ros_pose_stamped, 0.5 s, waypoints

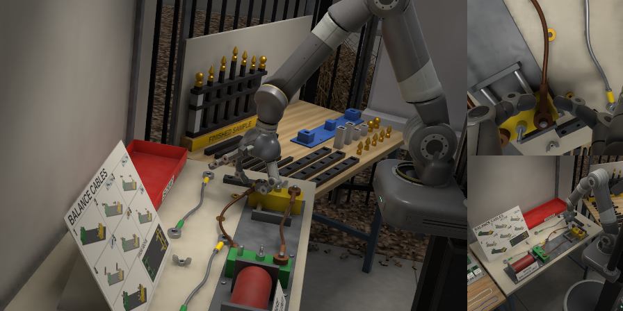R 488 -99 917, 8 -6 -99, 81 -58 10, 25, tips 0 -26 158, 30 125 157, 0 23 160, -30 124 157. Camera 548 1756 1751, 0 -93 -38, -99 -5 13
pose: {position: {x: 0.4876, y: -0.0987, z: 0.9169}, orientation: {x: 0.889, y: 0.455, z: 0.023, w: 0.044}}
gripper: {position: 0.0251}
thumb: {thumb_x: 0.0000, thumb_y: -0.0257, thumb_z: 0.1579}
index: {index_x: 0.0303, index_y: 0.1246, index_z: 0.1571}
middle: {middle_x: 0.0000, middle_y: 0.0228, middle_z: 0.1601}
ring: {ring_x: -0.0303, ring_y: 0.1244, ring_z: 0.1570}

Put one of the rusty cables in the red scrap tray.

pose: {position: {x: 0.4879, y: -0.0986, z: 0.9003}, orientation: {x: 0.888, y: 0.457, z: 0.024, w: 0.045}}
gripper: {position: 0.0106}
thumb: {thumb_x: 0.0000, thumb_y: -0.0204, thumb_z: 0.1582}
index: {index_x: 0.0303, index_y: 0.1246, index_z: 0.1573}
middle: {middle_x: 0.0000, middle_y: 0.0133, middle_z: 0.1601}
ring: {ring_x: -0.0303, ring_y: 0.1246, ring_z: 0.1569}
